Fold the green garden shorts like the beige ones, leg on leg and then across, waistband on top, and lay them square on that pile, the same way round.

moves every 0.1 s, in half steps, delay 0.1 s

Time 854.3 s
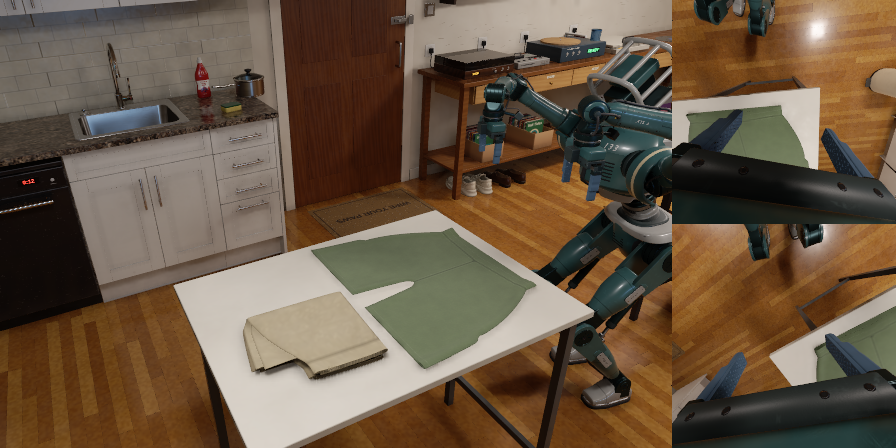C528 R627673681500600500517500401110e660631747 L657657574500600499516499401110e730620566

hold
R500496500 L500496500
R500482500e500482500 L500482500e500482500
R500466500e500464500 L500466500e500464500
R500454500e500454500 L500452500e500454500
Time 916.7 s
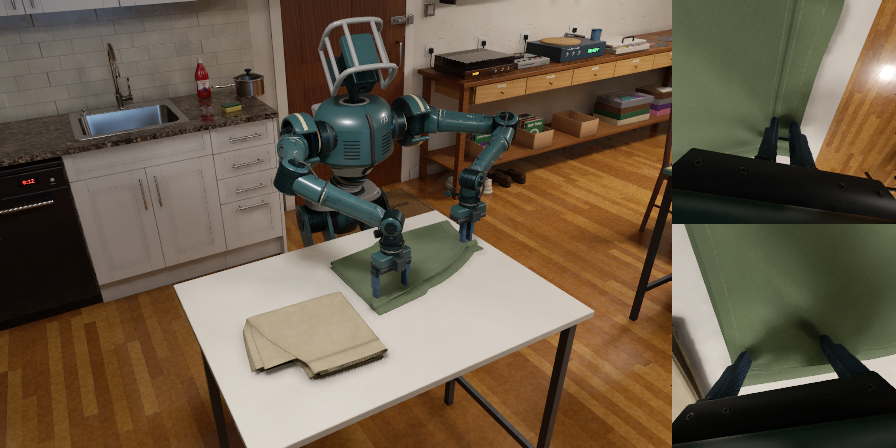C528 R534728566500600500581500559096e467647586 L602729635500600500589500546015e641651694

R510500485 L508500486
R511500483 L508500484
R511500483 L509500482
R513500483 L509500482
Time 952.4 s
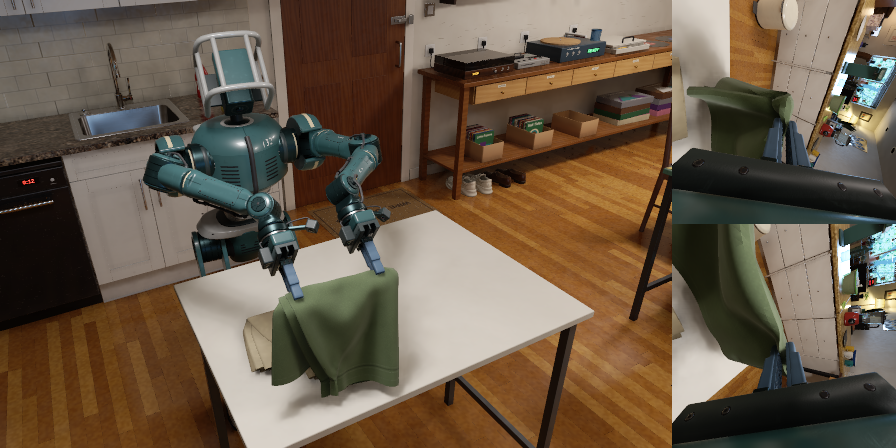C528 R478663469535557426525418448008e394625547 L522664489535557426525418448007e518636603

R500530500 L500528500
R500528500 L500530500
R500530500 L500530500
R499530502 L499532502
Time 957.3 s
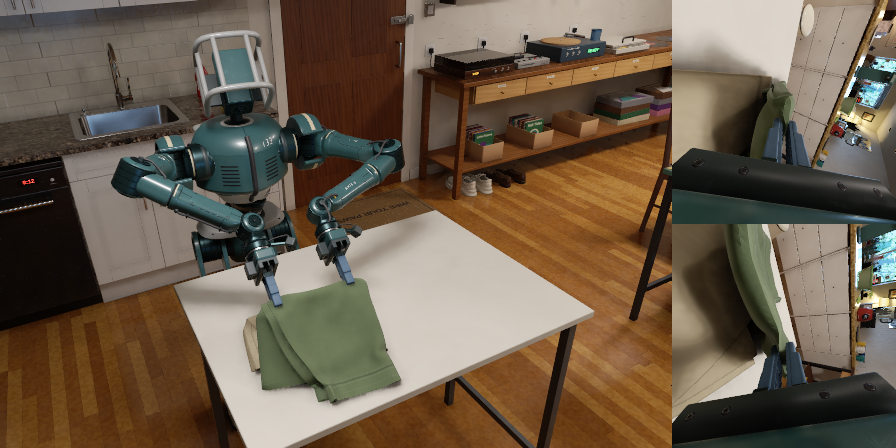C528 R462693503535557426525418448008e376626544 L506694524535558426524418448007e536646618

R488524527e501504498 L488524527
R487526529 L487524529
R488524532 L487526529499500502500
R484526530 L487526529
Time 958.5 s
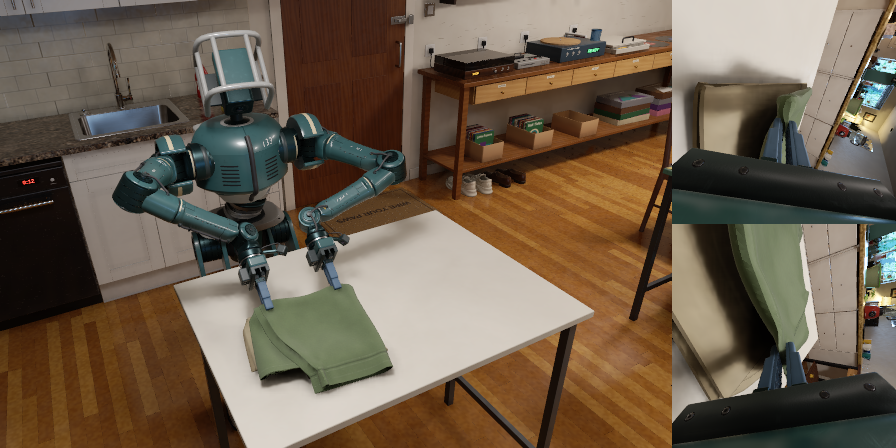C528 R453710522535557426524418448008e377635541 L497711543535558426525418448007e538656621

R488522526 L488522526
R489518524 L487520525
R489516524 L489516524
R490512522 L490512522
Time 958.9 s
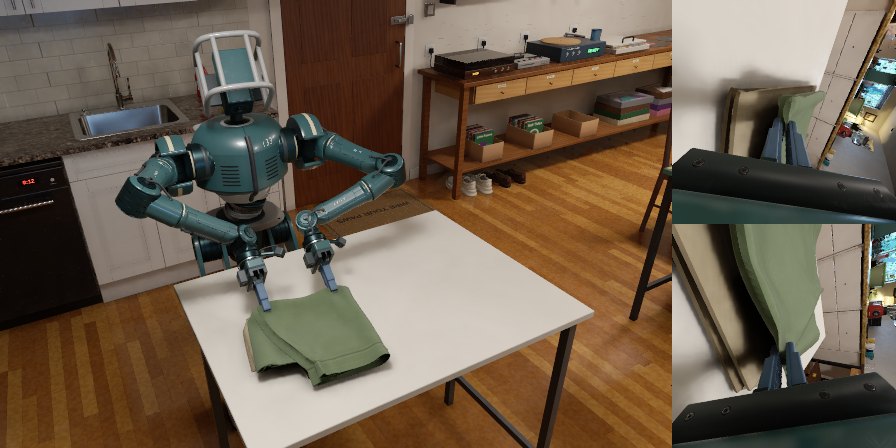C528 R451715528535558426525418448008e378638541 L495716548535558426525418448007e537659621

R490512522 L490512520
R491508518 L491508518
R494506517 L492506516
L497504509
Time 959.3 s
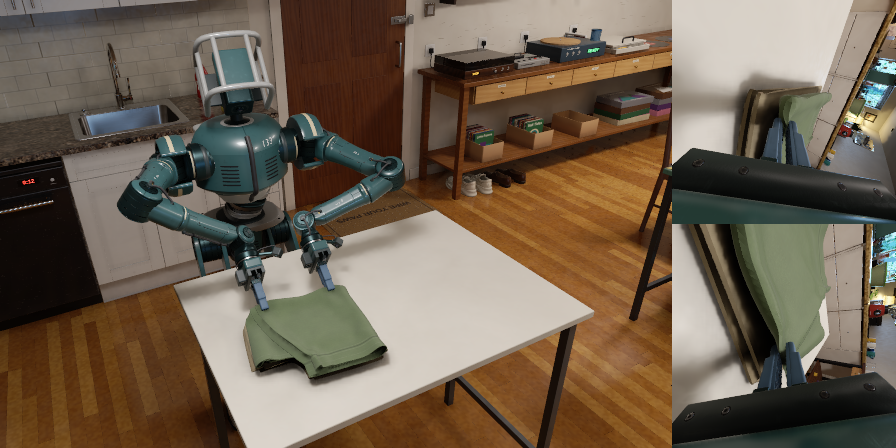C528 R448717532535558426525418448008e378640541 L492718552535558426525418448007e537661621

R499502504
hold
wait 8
L499500502
R502500501500498500500 L498502506
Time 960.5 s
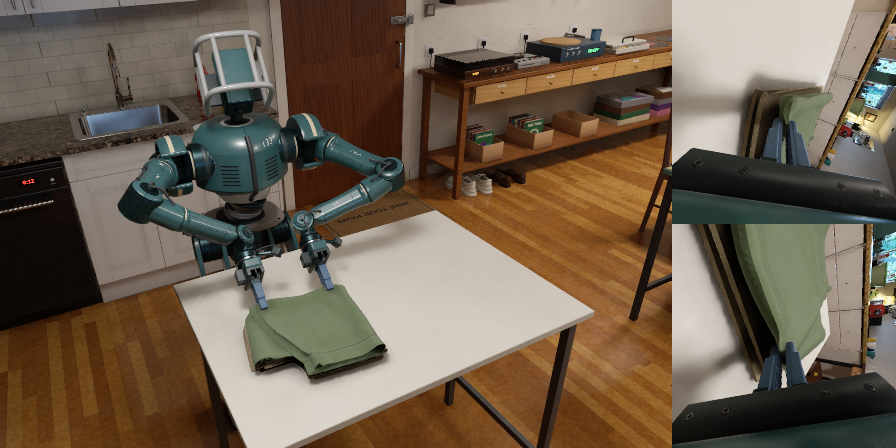C528 R448718533535558426525418448008e378641541 L492719553535558426525418448007e537662621

R502502501500496500500 L499502508500498500500
R501502503 L499502508500496500500
R503502503500496500500 L499502508500496500500
L499502508500496500500
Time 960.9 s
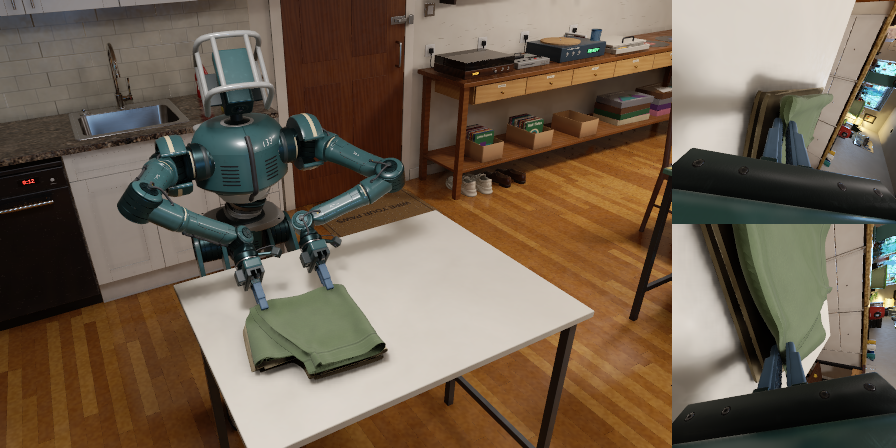C528 R448718533536558427526418448008e378641540 L492719555536558427525418448007e537662621

R501502503498496499500 L500500506
L498500506500498500500
R502500501500498500500
hold
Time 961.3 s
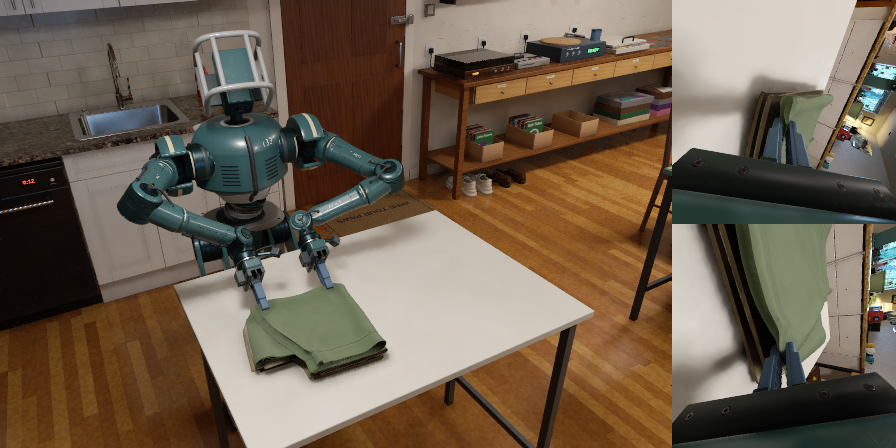C528 R448718534538557427527418449008e378641540 L492719556537557427526418449007e537663621

hold
hold
R501498498500500500506 L503498499500498500507
R501496498500500500512 L503496497500498500513
R501494496 L501494496500500500500
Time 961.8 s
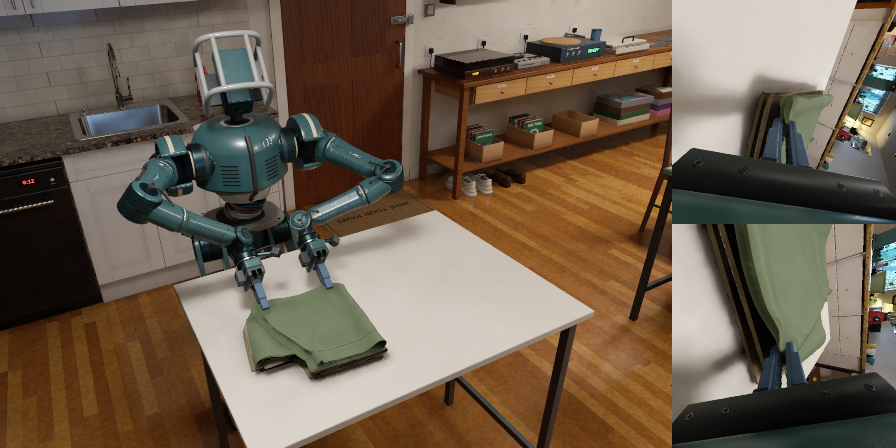C528 R449718534538558428527418449010e378641540 L492719556538557427527418449007e536663621

R501494496500500500507 L501494496500500500507
R502494494 L501494496
R503494497501500498506 L503494497500500500506
R503494497 L503494497
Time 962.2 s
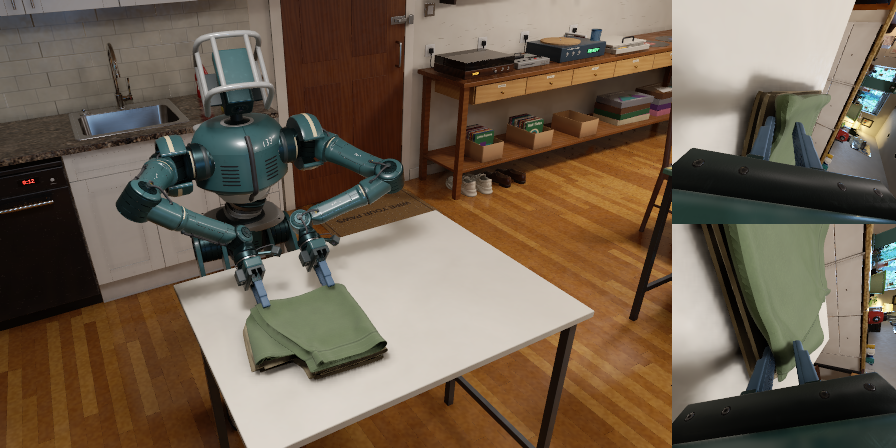C528 R449717533538558428527418449026e377640541 L492718555538557428527418449026e537663621

R501494496500500500500 L501494496
R501496496
hold
hold
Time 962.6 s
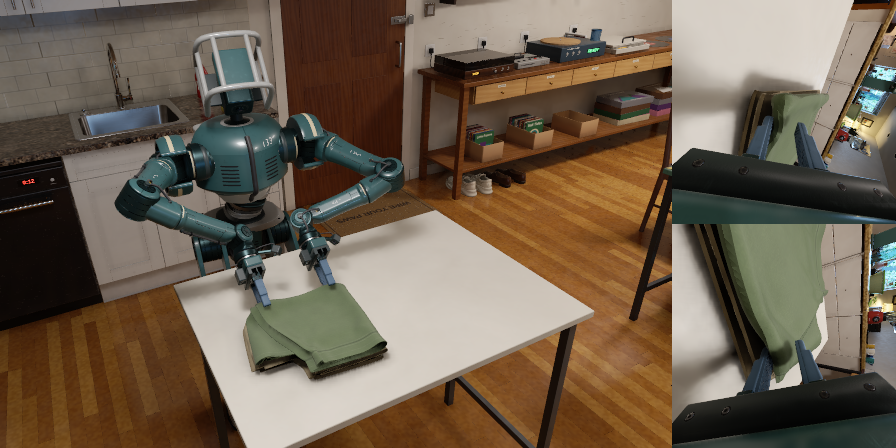C528 R450716532538558428527418449032e377639541 L492717555538558428527418449032e537662621

hold
R496500505 L499498504
R494498511500500500503e504494501 L497498509500500500503
R492496516 L492496516
R490494520500500500504 L490494520500502500503
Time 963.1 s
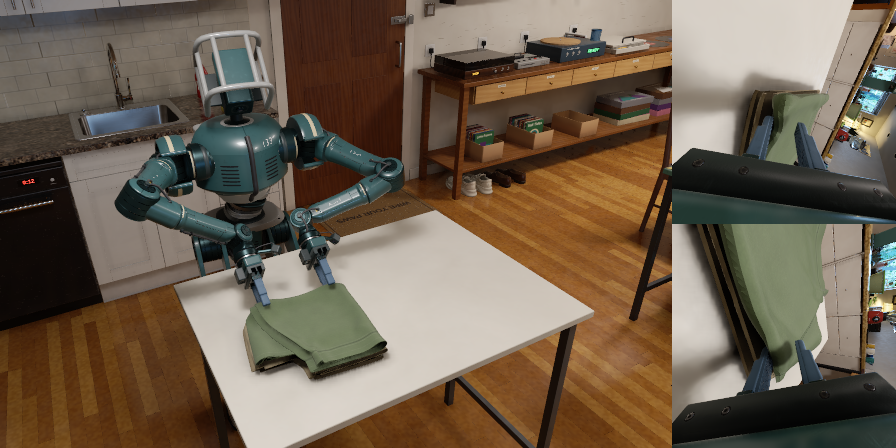C528 R449716533538558428527418449034e377639541 L492717555538557428527418449034e537662621

R487490523 L487490523e501492498
R486486527499500502507 L488488527500500500507
R481482527501500503500 L487482534502500501500
R479478528504500501508 L491478537506500502508
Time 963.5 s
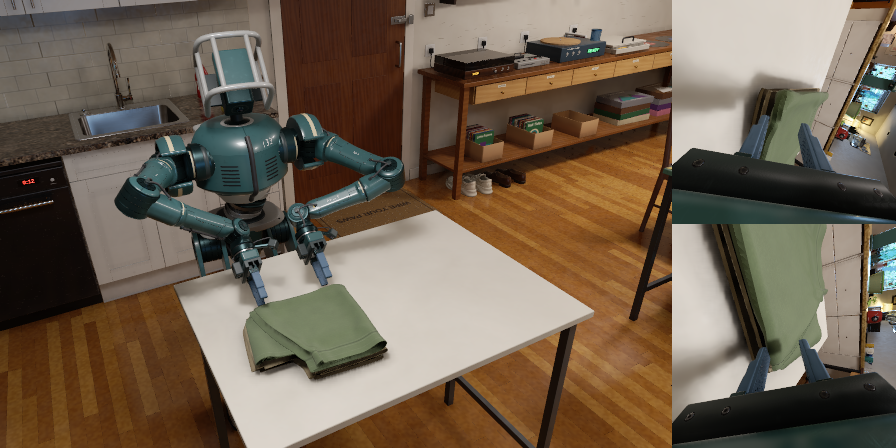C528 R446714538538558428527418449045e377638541 L490715560538557427526418449044e537661621

R474472524508500503500 L495474537508498503500
R471470521511500506510 L500470534509498505510
R470464517512500507500 L503464533512500507500
R469462514514500507511e454452515 L507462533514500507511
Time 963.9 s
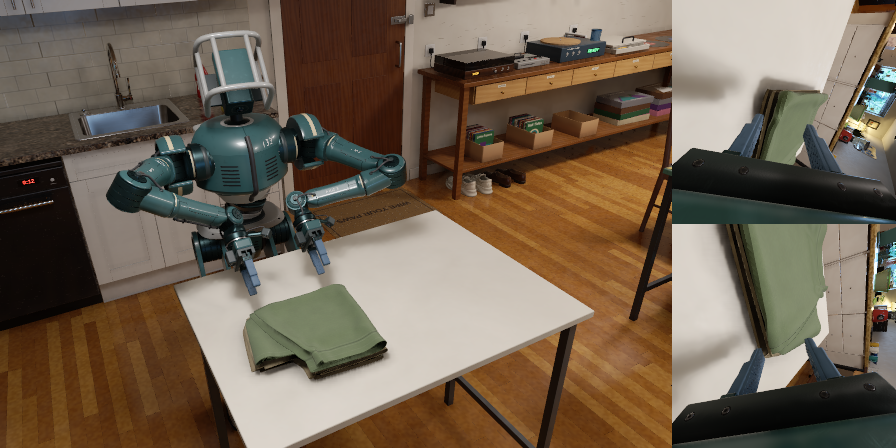C528 R441708544537562431529422445062e372633542 L488709568536562430529421445061e539659623

R467460509516502508500 L512460532516500508500
R466458506518502509510 L515458533520500510510
R464456504519500511500 L518456532521500508500
R464456504521500512508 L519458530521500508508
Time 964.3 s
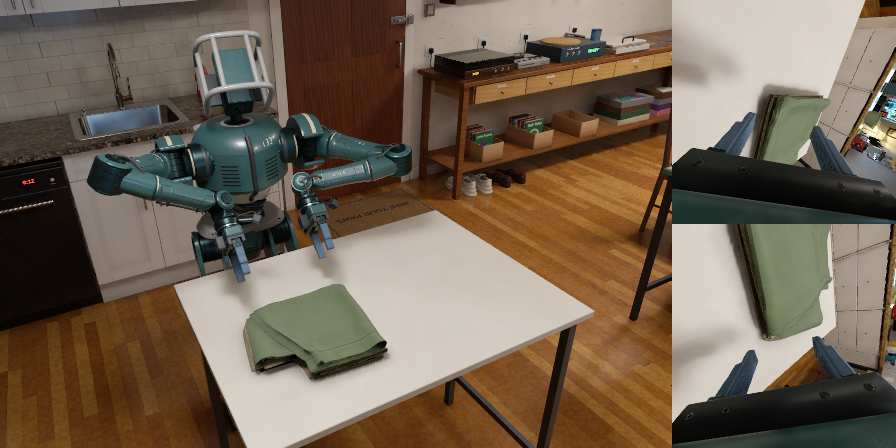C528 R434699546532572439533431436081e360623545 L490700576532572439534431436081e544652630

R467458503522500510500 L519460528522500510500
R468460501522500510507 L519460528522500510507e516458544
R468462501522500510500 L519460528522498510500e514464542
R468464501519500511506 L518464526520498510506e513476539
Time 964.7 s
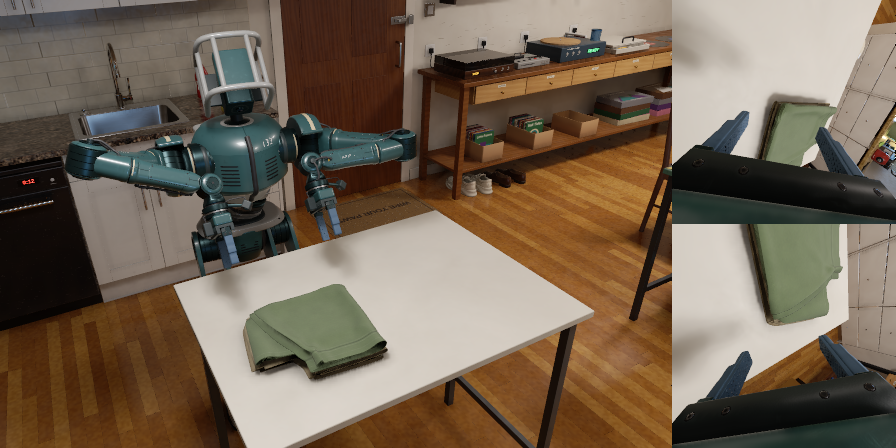C528 R426690546526583451539444427096e345616553 L494691582526583451538444426096e548644639

R470464500519500511500 L519466524520500510500
R472466500519502511504 L517468523520500510504
R475470499518500509500e476494519 L516470521520500510500
R477474498516500508503 L515474518518500509503
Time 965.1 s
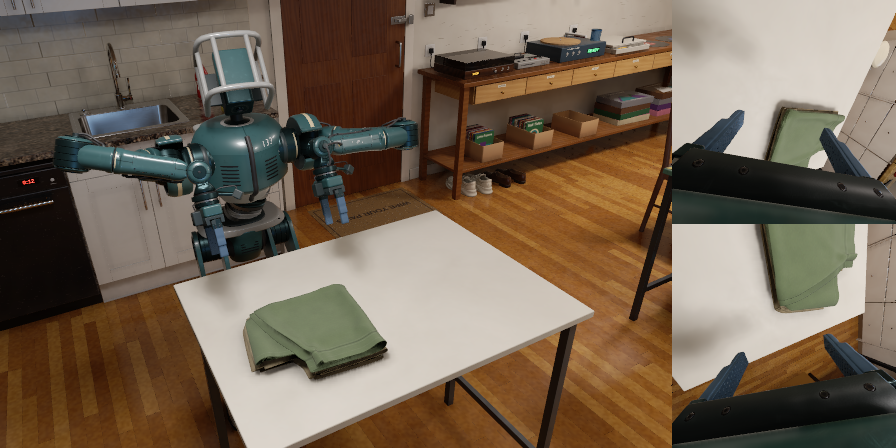C528 R420682547519591464543459419106e336615558 L498683587519591464542459419106e550639647

R480478497514500507500 L513478516514500507500
R484482498512500507500 L512482513511500504500
R487486500509500505500 L510486508509500503500
R492490499507500505500 L507490505507500503500
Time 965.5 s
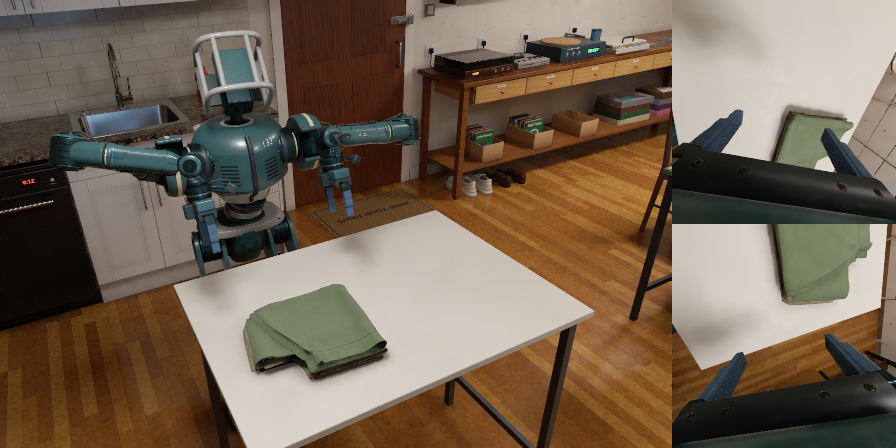C528 R415677546514596474545470416109e333615560 L500678591513596474544471415109e551638651

R496494499
hold
L500500500
hold
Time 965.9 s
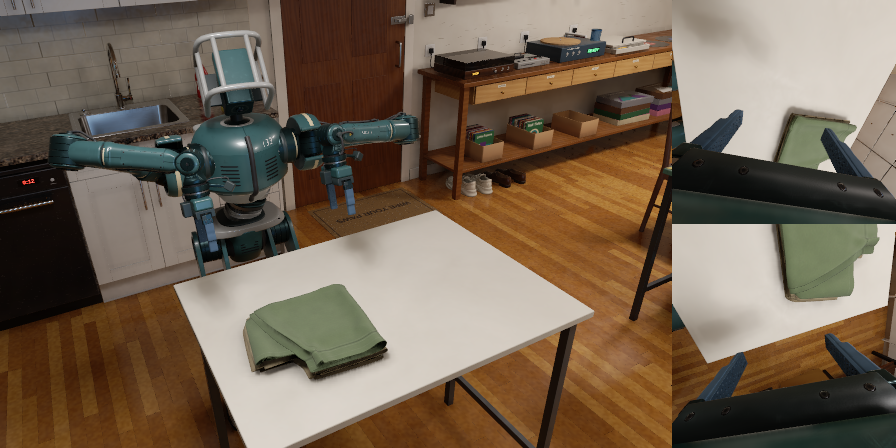C528 R414675546512597477545474415109e333615560 L501677592512597477545474414109e551637651

hold
hold
hold
hold
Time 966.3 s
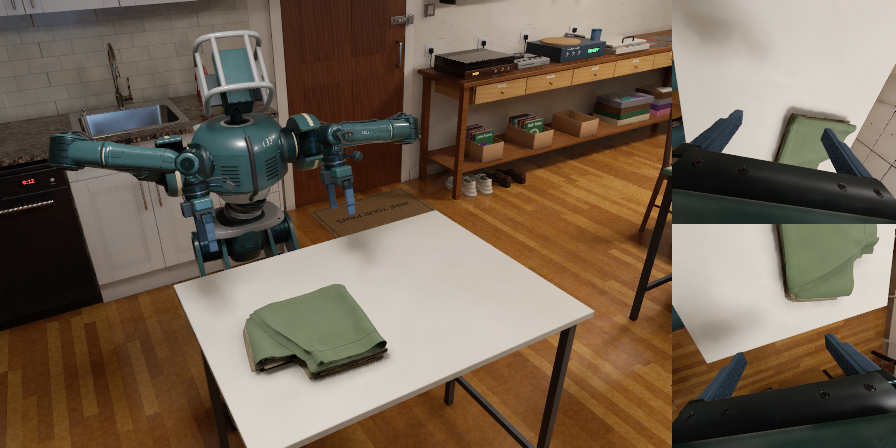C528 R414675546512597477545474415109e333615560 L501677592512597477544474414109e551637651

hold
hold
hold
hold
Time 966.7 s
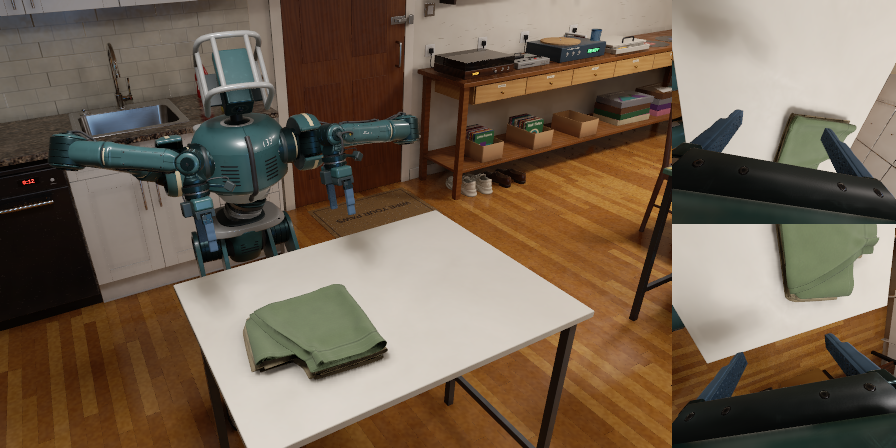C528 R414675546512597477545474415109e333615560 L501677592512597477544474414109e551637651

done
